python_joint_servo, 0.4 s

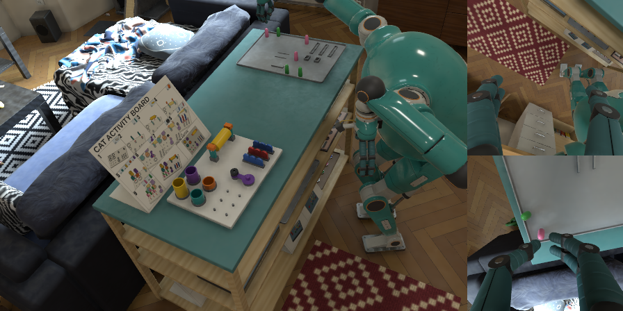R joints 107 90 -63 40 91 -103 -76, 519 -646 912, 0 2 -100, 61 79 2, 13, tips 0 -16 145, 12 14 147, -12 14 147. L joints 135 132 -61 136 -48 114 -47, 242 378 1007, 0 0 -100, 0 -100 0, 126, tips 0 75 145, 12 -74 147, -12 -74 147. Torso joints 329. Base. Camera 457 1217 1923, 13 -68 -72, -99 -4 -14
right.servo_j([1.866, 1.569, -1.105, 0.696, 1.594, -1.790, -1.322])
right.gripper.move(0.013)
right.move_thumb(0.000, -0.016, 0.145)
right.move_index(0.012, 0.014, 0.147)
right.move_middle(-0.012, 0.014, 0.147)
left.servo_j([2.358, 2.302, -1.058, 2.366, -0.831, 1.990, -0.815])
left.gripper.move(0.126)
left.move_thumb(0.000, 0.075, 0.145)
left.move_index(0.012, -0.074, 0.147)
left.move_middle(-0.012, -0.074, 0.147)
torso.move(0.329)
base.move(0.000, 0.000, 0.000)

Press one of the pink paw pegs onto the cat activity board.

right.servo_j([1.831, 1.521, -1.108, 0.591, 1.581, -1.737, -1.383])
right.move_index(0.012, 0.015, 0.147)
right.move_middle(-0.012, 0.014, 0.146)
